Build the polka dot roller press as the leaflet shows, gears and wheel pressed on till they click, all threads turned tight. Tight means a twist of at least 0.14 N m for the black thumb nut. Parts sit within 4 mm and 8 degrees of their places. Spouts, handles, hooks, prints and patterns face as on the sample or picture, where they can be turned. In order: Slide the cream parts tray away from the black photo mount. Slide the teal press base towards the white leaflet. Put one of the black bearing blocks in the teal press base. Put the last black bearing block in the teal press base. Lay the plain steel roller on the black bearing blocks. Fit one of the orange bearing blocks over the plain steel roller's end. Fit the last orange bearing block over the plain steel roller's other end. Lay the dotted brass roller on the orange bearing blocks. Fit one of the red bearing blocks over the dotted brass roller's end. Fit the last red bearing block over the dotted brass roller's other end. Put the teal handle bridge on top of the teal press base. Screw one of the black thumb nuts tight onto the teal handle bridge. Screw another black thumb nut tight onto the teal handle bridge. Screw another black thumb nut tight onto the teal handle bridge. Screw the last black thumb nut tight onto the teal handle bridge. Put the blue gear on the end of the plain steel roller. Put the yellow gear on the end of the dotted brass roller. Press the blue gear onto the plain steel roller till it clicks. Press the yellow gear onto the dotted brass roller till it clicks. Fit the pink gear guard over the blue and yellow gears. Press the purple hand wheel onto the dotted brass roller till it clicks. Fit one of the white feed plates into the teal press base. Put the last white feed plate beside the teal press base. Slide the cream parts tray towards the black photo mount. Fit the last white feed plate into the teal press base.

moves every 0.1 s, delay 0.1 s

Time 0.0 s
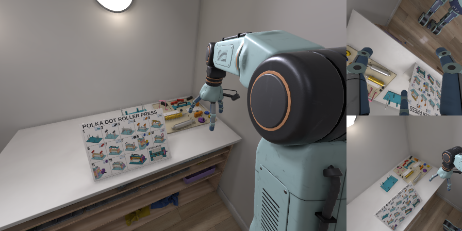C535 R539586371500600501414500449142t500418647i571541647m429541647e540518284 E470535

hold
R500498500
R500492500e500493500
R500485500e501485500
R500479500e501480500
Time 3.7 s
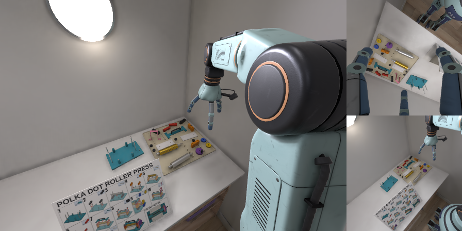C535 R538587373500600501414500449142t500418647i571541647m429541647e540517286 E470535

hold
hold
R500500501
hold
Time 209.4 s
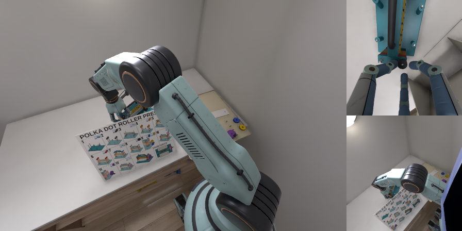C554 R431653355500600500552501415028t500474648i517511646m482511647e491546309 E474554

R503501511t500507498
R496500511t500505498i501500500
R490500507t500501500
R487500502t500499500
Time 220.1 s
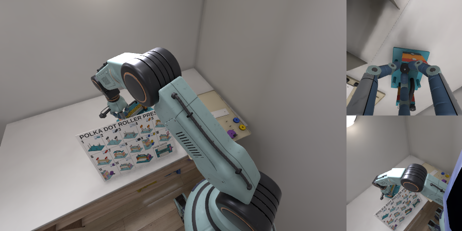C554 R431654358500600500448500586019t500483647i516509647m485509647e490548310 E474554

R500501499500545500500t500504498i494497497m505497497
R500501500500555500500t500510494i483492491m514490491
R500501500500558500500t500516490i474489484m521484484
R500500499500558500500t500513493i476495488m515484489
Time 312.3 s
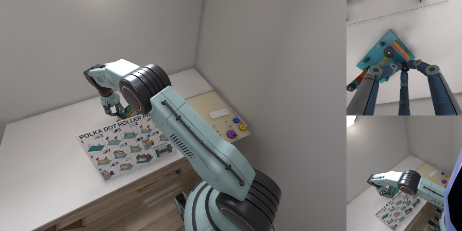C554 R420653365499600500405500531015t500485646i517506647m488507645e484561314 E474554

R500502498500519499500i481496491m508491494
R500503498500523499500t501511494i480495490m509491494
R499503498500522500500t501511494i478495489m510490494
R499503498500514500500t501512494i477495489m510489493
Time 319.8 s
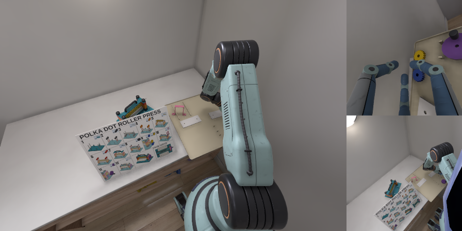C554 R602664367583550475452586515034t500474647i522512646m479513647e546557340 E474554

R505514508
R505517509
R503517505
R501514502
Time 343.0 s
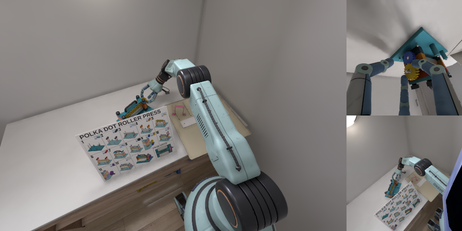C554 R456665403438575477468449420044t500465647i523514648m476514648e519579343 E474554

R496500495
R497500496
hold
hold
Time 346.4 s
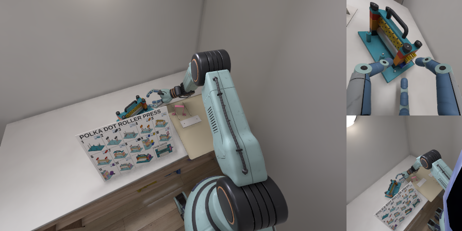C554 R465665394409542503510515598056t500464647i532518647m469518647e530567343 E474554

R497509501491506503500
R499504500496503501500
hold
hold
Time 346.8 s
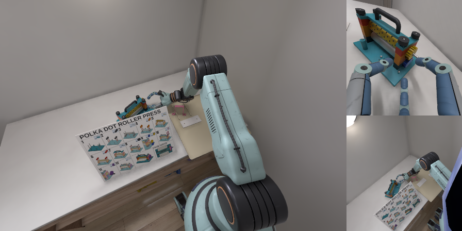C554 R464667394409540505515524596056t500464647i532518647m469518647e530570343 E474554

hold
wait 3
Rt500477500i490494501m510494501
hold
Rt500482499i489494500m511494500
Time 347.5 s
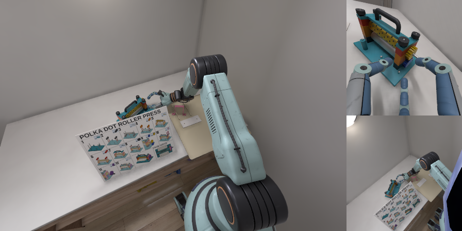C554 R464667394409540505515524596058t500451648i527515648m473516648e530570343 E474554

Ri490494499m510494499
hold
hold
hold
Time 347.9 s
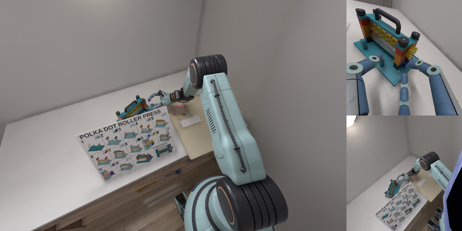C554 R464667394409540505515524596049t500440646i516509647m484509647e530570343 E474554

hold
hold
R496503501
R493506502500499500500
R489509504
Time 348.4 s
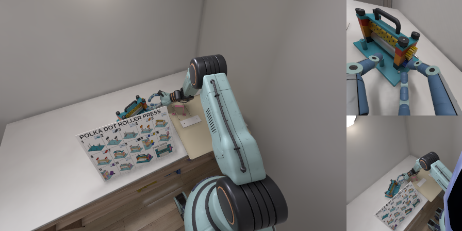C554 R463669394409540504515524596047t500440646i515508647m485509647e529571344 E474554

R487510507
R487509508
R488508507
R491505504
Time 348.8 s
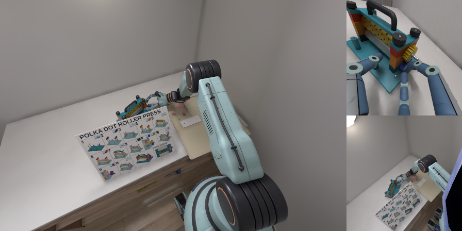C554 R458672397409540504514524596047t500440646i515508647m485509647e526577345 E474554

R494503500
R496501498
R496501497i499500499
Rm498499500
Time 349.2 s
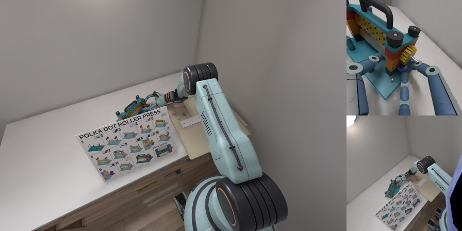C554 R455673397409540504515523596047t500440646i515509647m486510646e525578344 E474554

Rm496498500
Ri500498499m495496500
Ri501497500m494495501
Rt500515500i501496501m493494502
Rt500524501i502495501m492494502
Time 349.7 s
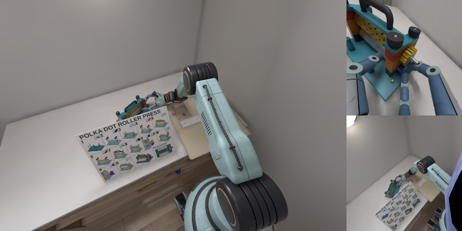C554 R455673397409541504515523596046t500441646i514509646m486509646e525577344 E474554

Rt500523501i503495502m492494503
Rt500521500
Rt500523498i505494501m491493502
Ri506493499m491491500
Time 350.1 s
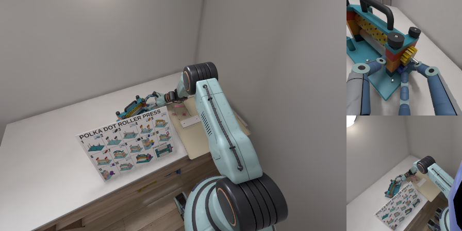C554 R455673397409540504515523596037t500456649i514511648m486510648e524577345 E474554

Ri507490498m490489499
Ri507488497m490488498
Ri507487496m491488497
Ri506486497m492487497
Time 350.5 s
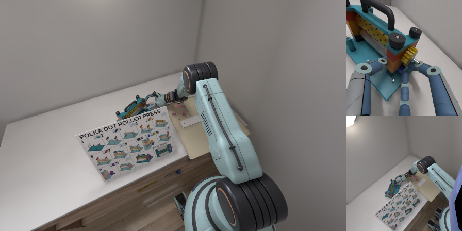C554 R455673397409540504515523596037t500457649i516511646m486511646e525577345 E474554

Ri504485498
Ri498498502m499497502
Ri495495502m501495503
R497503499i493493501m503493502
R496503498i494489500m500490502
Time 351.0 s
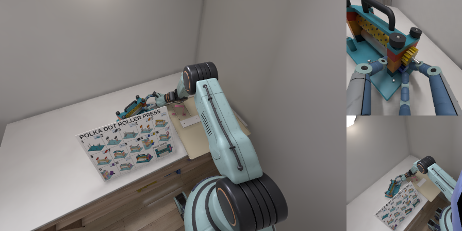C554 R455673397409540504515523596036t500458650i514512648m487512647e524577345 E474554

R495503496i496485497m498486500
R494504494i500482494m497484497
R493504492i506486497m495485496
hold
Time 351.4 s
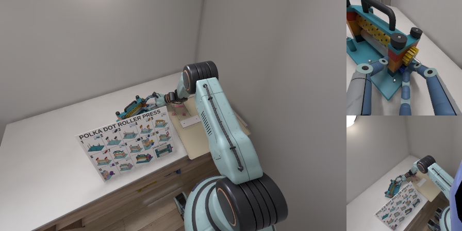C554 R455673396409541506517523596035t500461650i513513648m487513648e524576344 E474554

hold
R494504494
hold
Ri502494499m498495500
R496503498i501496500m499497500
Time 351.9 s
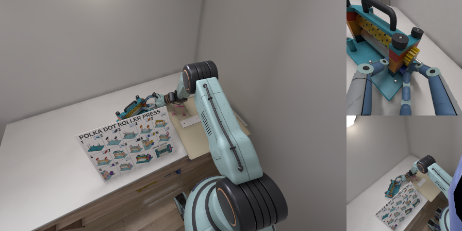C554 R455673395409541506517523596035t500462649i514515648m488514647e524576344 E474554

R498502502t500514497i500495499
R498502504i500493499m499494499
hold
R498503502t500511498i501494499
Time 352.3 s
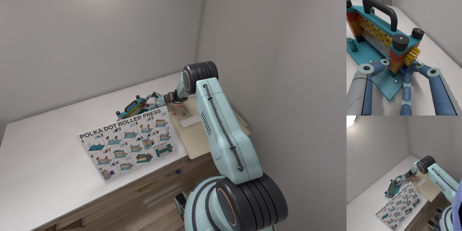C554 R455673396409541504515524596036t500463649i513516648m487516647e524576345 E474554

Rm500496500
Rt500492500i501496500
Rt500489501m499497500
Rt500489500
Rt500489500i501499500m498500501
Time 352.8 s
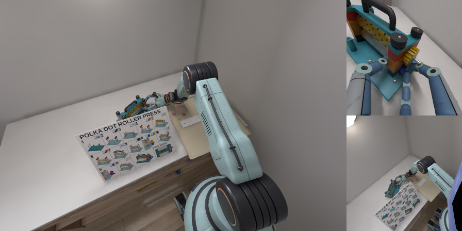C554 R455673396409541504515524596040t500452650i514513647m489512646e525577344 E474554

Rt500490499m497502501
Rt500491499i501499500
Rt500492499i501498500m497501501
Rt500495499
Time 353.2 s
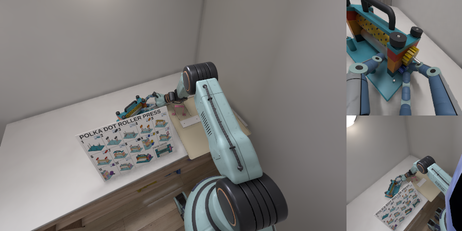C554 R455673396409541504515523596047t500441649i514513647m488513646e525577344 E474554

hold
hold
R500501501i502498500
R502501502
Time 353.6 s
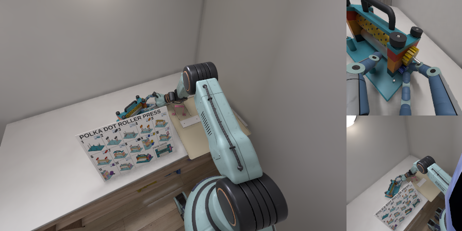C554 R455673397409541504515523596050t500438648i514512647m488513646e525577344 E474554

R506499500i501497500m498500501
R511496497i500498499
R512490495502500503500t500501499
R510484494504500506500t500503499
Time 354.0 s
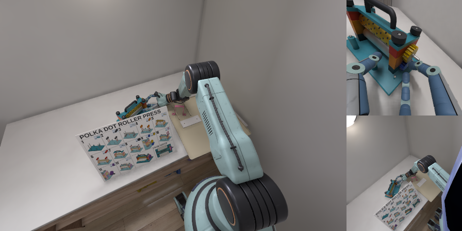C554 R459671396408539504514523596050t500438648i515510646m486513647e527575344 E474554

R505481497506500508500t500503499
R499482501507500509500
R493489505505500507500t500501499
R489498507
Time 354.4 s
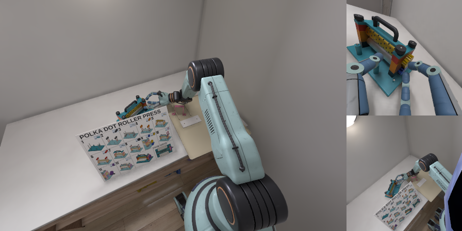C554 R458664396404527507512516598047t500441647i515509646m486513647e528574344 E474554

R489502505t500501500
R492502501
R495501499
R497500498
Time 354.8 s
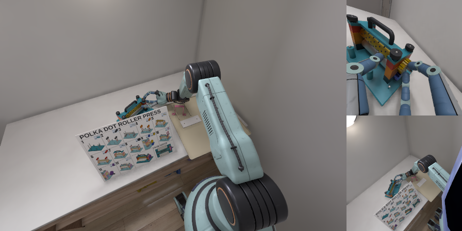C554 R456664397404527507512516598047t500442647i515510646m486513647e526575344 E474554

R498500498i500498500
hold
Rm500499500
hold
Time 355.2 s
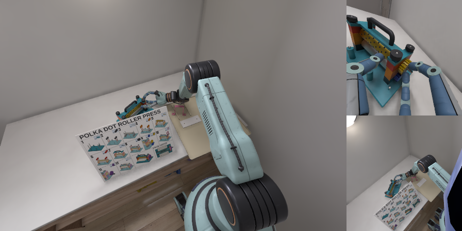C554 R455664397404527508512516598047t500442647i515511646m486513647e526575344 E474554

Rt500513500
Rt500524501
Rt500523500i501497499m500498499
Rt500522499m500498500
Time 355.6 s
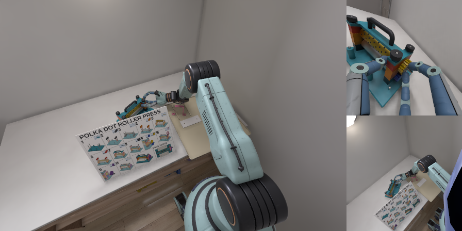C554 R455664396404527508512516598038t500457648i515513646m486513647e526575344 E474554

Rt500524497i501495499
Rt500527494i500494499
Rm500494499
Ri500491499
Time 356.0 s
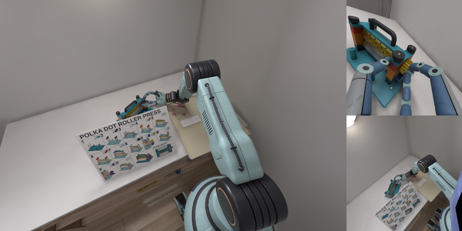C554 R455664396404527508512516598038t500462649i515515646m486516648e526575344 E474554

Rm500492499
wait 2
R498502501
R497502498
R496502496500499500500
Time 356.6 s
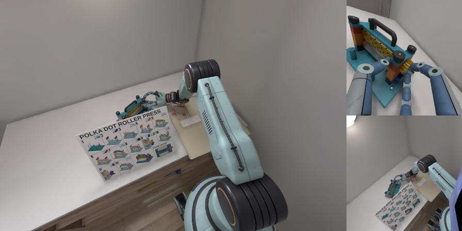C554 R455664395404527508513515598038t500464649i515517646m486517648e525574344 E474554

R496503496
R496503497
Rt500519494i499487498m499488499
hold
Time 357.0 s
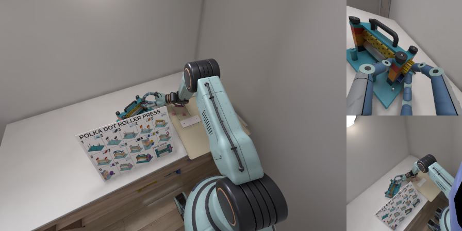C554 R455664394404527509514515598037t500467648i516519647m487519648e525574344 E474554

R496503498500498500500
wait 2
R498502502m499489499
R500501506t500511497i499492499m499493500
R500501506t500512497i499492499
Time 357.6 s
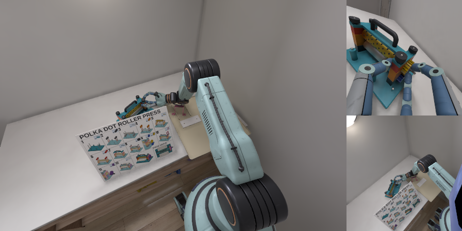C554 R455664396404527508513515598037t500465649i515517646m486517648e526574344 E474554

Rt500514497
Ri500495500m500496500
Rt500516496
Rt500492500i500494500m500495500
Rt500489501i500494499
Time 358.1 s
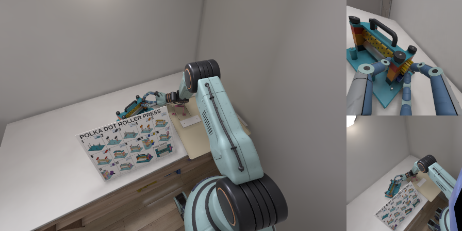C554 R455664396404527508512515598037t500463649i515516647m486517648e526575344 E474554

Rt500489500i500494499
R500501500t500489500m499498500
Rt500489499i500496499m500497499
Rt500490499i499495499m500496499
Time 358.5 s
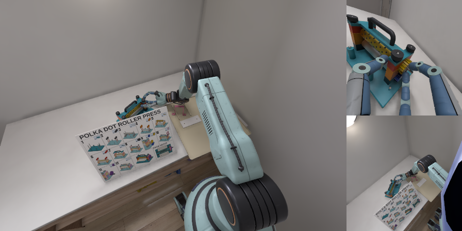C554 R455664396404527508512515598044t500448650i515512646m486513648e526575344 E474554

Rt500492499i499494499m500495500
Rt500494499
Ri499494499
Rm499495499
